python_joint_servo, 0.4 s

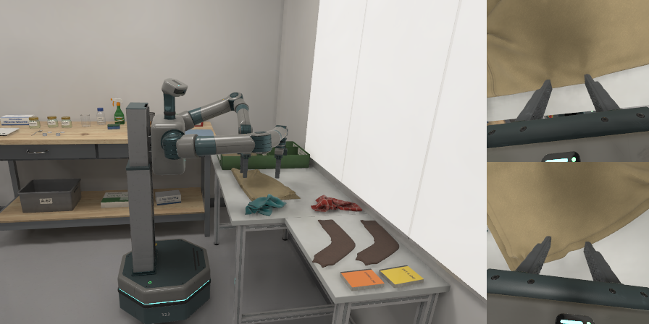R joints 98 22 -97 83 97 -87 -98, 674 -90 858, 0 0 -100, 36 93 0, 70. L joints 113 8 -110 111 107 -67 96, 474 -51 855, 0 0 -100, 0 -100 0, 70. Torso joints 565. Base. Camera 65 -1869 1536, 21 93 -31, 98 -20 4
right.servo_j([1.706, 0.377, -1.685, 1.451, 1.698, -1.524, -1.711])
right.gripper.move(0.070)
left.servo_j([1.973, 0.132, -1.922, 1.931, 1.864, -1.172, 1.668])
left.gripper.move(0.070)
torso.move(0.565)
base.move(0.000, 0.000, 0.000)

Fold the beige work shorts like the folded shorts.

right.servo_j([1.682, 0.340, -1.690, 1.419, 1.680, -1.506, -2.055])
left.servo_j([1.949, 0.082, -1.929, 1.904, 1.844, -1.156, 1.696])
torso.move(0.564)
